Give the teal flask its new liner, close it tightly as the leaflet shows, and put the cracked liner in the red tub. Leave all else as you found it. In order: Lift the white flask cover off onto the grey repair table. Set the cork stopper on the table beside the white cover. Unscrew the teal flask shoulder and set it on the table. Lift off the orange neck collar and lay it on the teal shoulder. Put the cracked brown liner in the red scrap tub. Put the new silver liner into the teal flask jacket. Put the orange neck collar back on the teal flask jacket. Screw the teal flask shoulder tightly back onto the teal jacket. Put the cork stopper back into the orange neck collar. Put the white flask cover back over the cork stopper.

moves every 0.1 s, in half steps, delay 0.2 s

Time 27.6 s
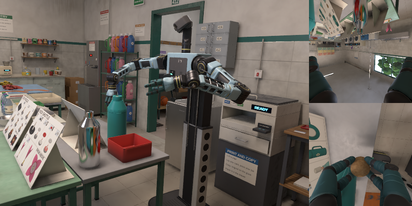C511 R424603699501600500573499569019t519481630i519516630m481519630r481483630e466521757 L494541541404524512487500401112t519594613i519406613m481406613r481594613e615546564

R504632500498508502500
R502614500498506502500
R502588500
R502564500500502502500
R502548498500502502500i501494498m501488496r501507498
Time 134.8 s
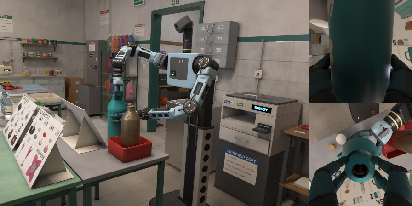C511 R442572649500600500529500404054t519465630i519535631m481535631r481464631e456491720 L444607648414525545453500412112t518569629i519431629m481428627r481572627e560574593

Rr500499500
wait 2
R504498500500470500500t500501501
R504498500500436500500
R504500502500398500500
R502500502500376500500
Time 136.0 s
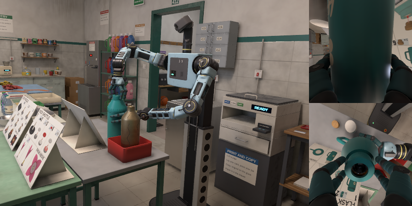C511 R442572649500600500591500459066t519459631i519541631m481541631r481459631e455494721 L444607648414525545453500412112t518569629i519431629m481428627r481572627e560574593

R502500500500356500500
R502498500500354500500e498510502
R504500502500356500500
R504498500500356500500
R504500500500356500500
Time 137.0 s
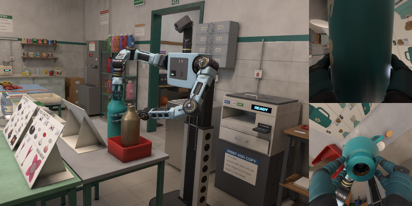C511 R442572649500600500495500600066t519459631i519541631m481541631r481459631e454499722 L444607648414525545453500412112t518569629i519431629m481428627r481572627e560574593

R502500500500356502500
R502500500500356500500
R504498500500358500500
R504498500500370500500e500504502 Li500542506r500465508
R502498500500388500500
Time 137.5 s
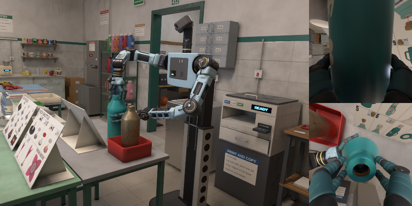C511 R442572649500600500413500548066t519459631i519541631m481541631r481459631e454500723 L444607648414525545453500412112t518569629i519431629m481428627r481572627e560574593

R502498500500424500500
hold
hold
hold
hold
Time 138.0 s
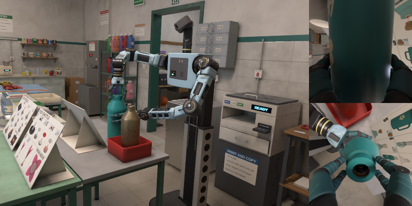C511 R442572649500600500402500480066t519459631i519541631m481541631r481459631e453501723 L444607648414525545453500412112t518569629i519431629m481428627r481572627e560574593

hold
R502500500t500504500i500495500m500495500r500505500
hold
Rt500504500i500495500m500495500r500505500
Rt500505500i500495500m500495500r500505500
Rt500505500i500495500m500495500r500505500
Rt500505500i500495500m500495500r500505500
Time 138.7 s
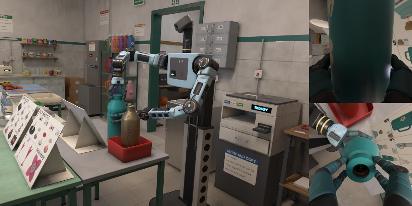C511 R442572649500600500402500479058t519463631i519537631m481537631r481463631e453501723 L444607648414525545453500412112t518569629i519431629m481428627r481572627e560574593

Rt500505500i500495500m500500499r500505500 Li500543506m500538508r500466508
Rt500504499i500494499m500494499r500506499
Rt500514496i500479495m500478495r500521495
R502498500500504500500t500522493i500466488m500464489r500534489
R502498500500530500500t500525492i500462485m500461486r500537486
R504498500500564500500i500463486
R504498500500600500500t499523493
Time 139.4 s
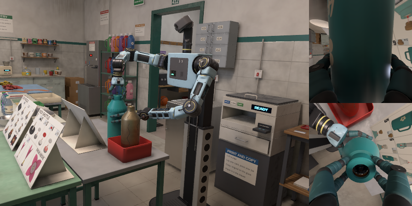C511 R442572649500600500402500479046t519470630i519532631m481533631r481468631e453501723 L444607648414525545453500412112t518569629i519432629m481428627r481572627e560574593

R504498500498624500500r500537486e500492496
R504498500498636500500
R504498500500642500500
R504498500500644500500
R504498498500644500500e501492492
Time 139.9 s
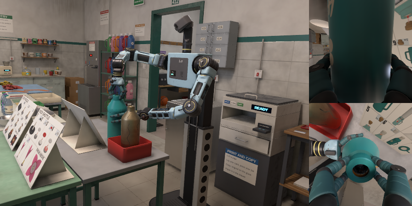C511 R441572649500600500410500543045t519470630i519531631m481533631r481469631e454500723 L444607648414525545453500412112t518569629i519431629m481428627r481572627e560574593

R506498499500644502500
R506498499500644502500
R506498499500644500500e502486496
R504498500500644500500
R504498498500644500500 Li501544506m501537508r501467508
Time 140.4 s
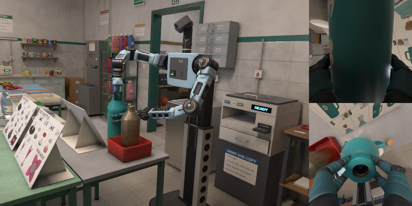C511 R441572649500600500489500599045t519470630i519531631m481533631r481469631e454499722 L444607648414525545453500412112t518569629i519431629m481428627r481572627e560574593

R504498498500644500500
R506498499500644500500
R506498499500644500500e503486492
R506498499500644500500
R504498498502644500500
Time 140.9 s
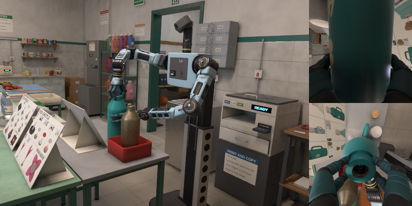C511 R441573649500600500578500562045t519470630i519531631m481533631r481469631e454497722 L444607648414525545453500412112t518569629i519432629m481428627r481572627e560574593

R504498496502646500500
R504498498502646500500
R504498498500644500500
R504498498500642500500e503486490
R504498498500630500500
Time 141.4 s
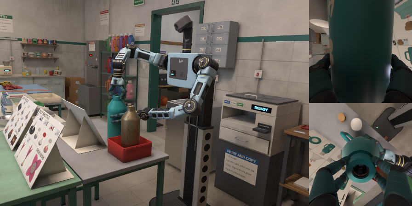C511 R441573649500600500594500465045t519470630i519531631m481533631r481469631e455494721 L444607647414525545453500412112t518569629i519432629m481428627r481572627e560574593

R504498496500612500500
R504498496500574500500
R504498496500540500500
hold
R502498498
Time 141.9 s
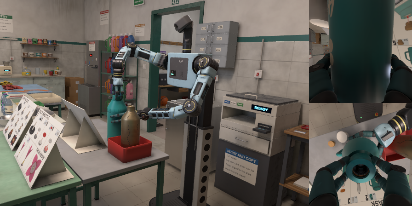C511 R442573649500600500535500406045t519470630i519531631m481533631r481468631e455492720 L444607647414525545453500412112t518569629i519432629m481428627r481572627e560574593

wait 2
Rt499512497i500481495m500480495r500520495
R504500498t500499500i500499500m500499500r500499500 Lt500471506i501545505
Rt500498500i500502500m500502500r500498500
R504498498t500497500i500504500m500504500r500497500
Rt500492500i500509500m500509500r500493500
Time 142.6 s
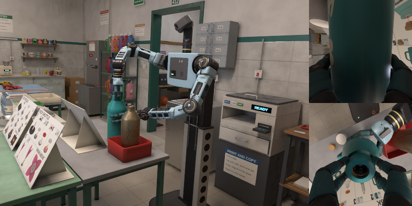C511 R442573649500600500529500404048t519468630i519532631m481533631r481466631e455492720 L444607648414525545453500412112t518569629i519432629m481428627r481572627e560574593

Rt499491500i500510500m500509500r500492500
Rt499492500i500506500m500505500r500493500
Rt499498500m500501500r500498500
R502498500
Li501545505m501536507r501468507
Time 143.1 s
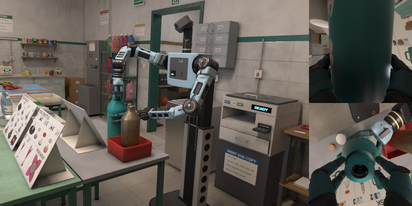C511 R442573649500600500529500404067t518458630i519541631m481542631r481458631e455492720 L444607648414525545453500412112t518569628i519432629m481428627r481572627e560574593

R502498500500482500500
R502498500500454500500
R504498500500418500500
R504500500500388500500e498508500
R504500500500368500500
R502498498500360500500
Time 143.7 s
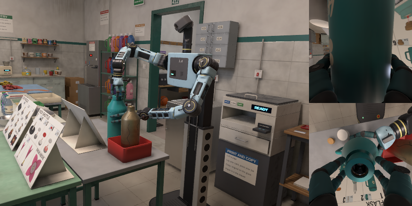C511 R442573649500600500555500416066t518459631i519541631m481541631r481458631e455493720 L444607648414525545453500412112t518569628i519432629m481429627r481572627e560574593

R502498498500356500500
R502498500500356500500
R504500500500356500500e498510504
R504500500500356502500
R504500500500356502500
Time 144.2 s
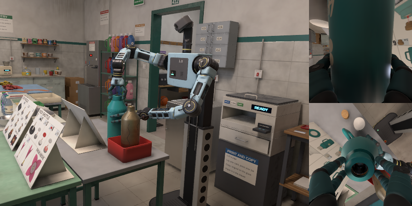C511 R442573649500600500600500499066t518459631i519541631m481541631r481458631e454495721 L444607648414525545453500412112t518569628i519432629m481429627r481572627e560574593

R504498500500356500500
R502498500500356500500
R502498500500356500500e498508502
R502500500500356500500 Lt500470507i501546505m501535508r501469508
R504498498498354500500
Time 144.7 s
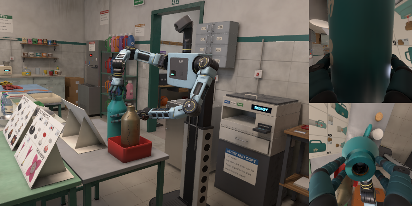C511 R442573649500600500554500584066t518459631i519541631m481541631r481458631e454498722 L444607648414525545453500412112t518569628i519432629m481429627r481572627e560574593

R504498498498354500500
R504498500500356500500e498508498
R502498500500356500500
R502498500500356500500
R502500500500356500500
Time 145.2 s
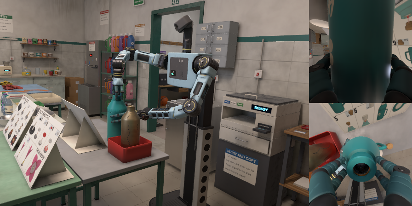C511 R442573649500600500456500590066t518459631i519541631m481541631r481458631e454500722 L444607648414525545453500412112t518569628i519432629m481429627r481572627e560574593

R502500500500356500500e500504502
R504500500500362500500
R502498500500376500500
R504498498500406500500
R502498500500444500500
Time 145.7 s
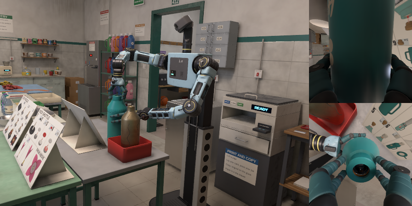C511 R442573649500600500401500512066t518459631i519541631m481541631r481458631e453501723 L444607648414525545453500412112t518569628i519432629m481429627r481572627e560574593

hold
hold
hold
hold
R504500498t500506500i500494500m500495500r500506500
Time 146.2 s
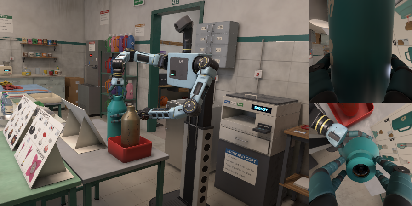C511 R442573649500600500402500479066t518459631i519541631m481541631r481458631e453502723 L444607648414525545453500412112t518569628i519432629m481429627r481572627e560574593

hold
Rm500495500
R502498500t500505500i500495500m500495500r500505500
Rt500505500i500495500m500495500r500505500
Rt500505500i500495500m500499500r500505500
Rt500501500i500500501m500501500r500500501
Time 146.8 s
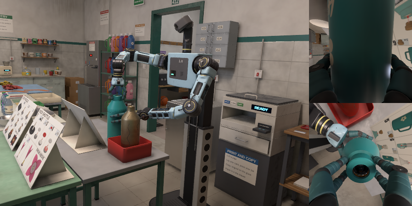C511 R442573649500600500402500479052t518466631i519535631m481536631r481465631e453502723 L444607648414525545453500412112t518569628i519432629m481429627r481572627e560574593

Rt500508499i500486498m500485498r500514498
Rt500518496i500471492m500470492r500528492
R504498500500504500500t500525492i500461485m500460486r500539485 Li501547505m501534508r501470508
R504498500500530500500
R504498500500564500500t500523493
R504498500500598500500e500492496
R504498500500622500500
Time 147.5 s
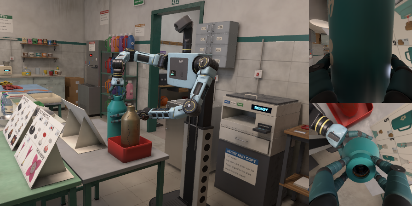C511 R442573649500600500402500482044t519470630i519531631m481533631r481468631e453502723 L444607648414525545453500412112t518569628i519432629m481429627r481572627e560574593

R504498500500634500500
R504498500500640500500
R504498500500642500500e502490498
R504498498500642500500
R506498499500642500500
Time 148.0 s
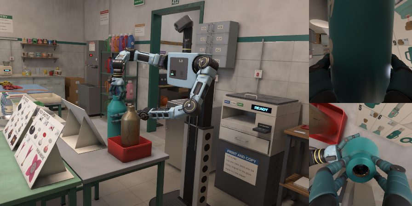C511 R441573649500600500419500559044t519471630i519531631m481533631r481468631e453501723 L444607648414525545453500412112t518569628i519432629m481428627r481572627e560574593

R506498499500642500500
R506498499500642500500
R504498498500638500500e502486496
R504498498500626500500
R506498499500610502500
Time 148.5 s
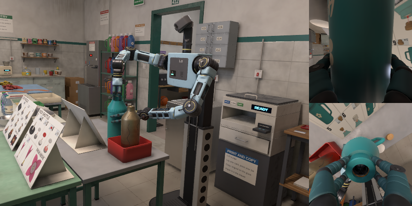C511 R441573649500600500506500600044t519470630i519531631m481533631r481468631e454499722 L444607648414525545453500412112t518569628i519432629m481428627r481572627e560574593

R506498499500588502500
R506498499500570500500
R504498498500556500500
R504498498500546500500
R504498498500530500500
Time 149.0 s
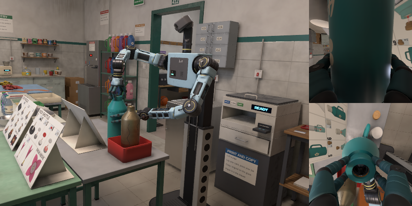C511 R442573649500600500572500569044t519470630i519531631m481533631r481468631e454497722 L444607648415525546453500412112t518569628i519432629m481428627r481572627e560574592

hold
hold
Li501548505m501534508r501471508
hold
L498498502500492502500
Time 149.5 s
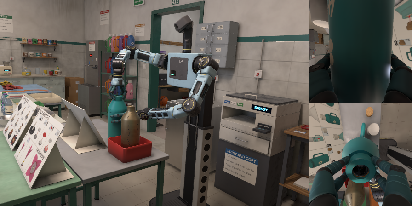C511 R442573649500600500583500556044t519470630i519531631m481533631r481468631e454497722 L445607648416525548451500413112t518569629i519431629m481428627r481572627e558572589

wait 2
R502496496t500511497i501481495m501480495r501519495 L500498502t500485505i500524506m500517506r500486505
Rt500501500i500501500m500501500r500501500 L500498500t499500500i500501500m500501500r500500499
Rt500498500i500502500m500502500r500498500 Lt500502499i500498500m500498499r500502499
Rt500496500i500504500m500503500r500496500 Lt500504497i500496499m500496497r500504497
R504496498t500491500i500508500m500506500r500492500 L502498502t500511493i500487492m500489494r500512494
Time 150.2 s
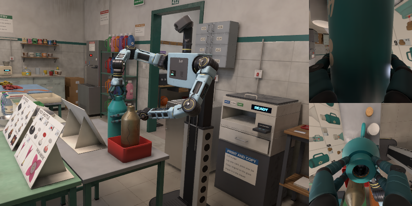C511 R442573649500600500583500556046t519470630i519532631m481536631r481467631e454497722 L445607647416525547451500413112t518570628i519430628m481426626r481573626e558572590

R504492498t500490501i500508500r500492500 Lt500517490i500480486m500483490r500518489
R504478498t500493501i500507500m500502500r500495500 L504500498t500512493i500486490m500488493r500511493
R502460500500502502500t500498501i500502500r500499500 L506498497i500494496m500496498r500503498
R493446509498500504500 L523494488
R482442520495500510500 L545488476m500502501
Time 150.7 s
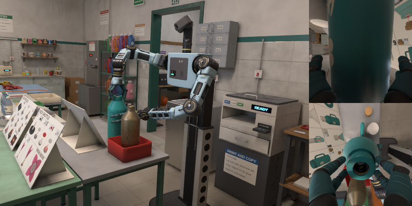C511 R442571649500600500585500553066t519459631i519541631m481541631r481459631e454497722 L445607648414524545453500412112t518586619i519414619m481411618r481588617e560574593

R457452544492498519500i500499500 L572480463
R435466566489498529500 L591472453
R421490584486496535500e527512595 L593458453
R420514594489496533500 L580444462502498502500e591500475
R432546594491494525500 L557412474502496502500e576506504
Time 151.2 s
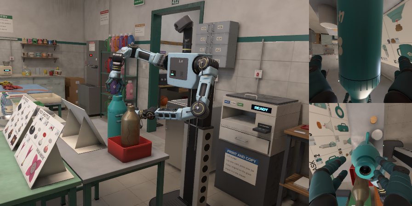C511 R434562656489599495584512554065t519460631i519541631m481540631r481460631e457494731 L456603641414525545454500411112t518586619i519413618m481413619r481587619e571576589

R449574589494494516500 L538384484502492502500
R468598581499494506500e519556554 L524362484500490502500
R487612573504496498500e512556537 L516356478500488500500
R499620566507496491500e506552521 L517362455500486500500
R508622559507496487500e503548512 L523374430500486500500
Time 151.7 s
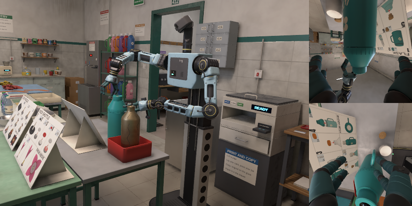C511 R421574674477597489579526556064t519460631i519541631m481540631r481460631e462502748 L466583636412525541457500409112t518586619i519413618m481413619r481587619e586577590

R510624555508496485500 L532398405502486502500
R514624556508496485500 L538418385502486502500
R514624556508496485500 L541438373500488502500
R514622556508496485500e491542487 L544450366500488502500e556446419
R513618554508496485500 L544458362500488502500e564436420
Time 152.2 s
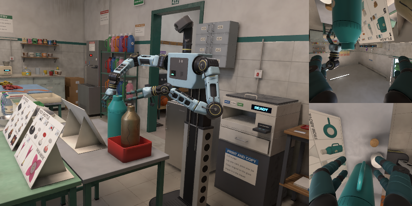C511 R422599686487599493579515559064t519460631i519541631m481540631r481460631e463511750 L471562620409525532467500406112t518586619i519413618m481413619r481587619e590576587

R511610549507496487500 L544462360500488502500e568426424
R510594543507496489500 L544462360500488502500e570414427
R509576535505496492500 L544462360500488502500e569406433
R508554525505498494500 L544462360500488500500e566398440
R506536517 L544462360500488500500e561400452
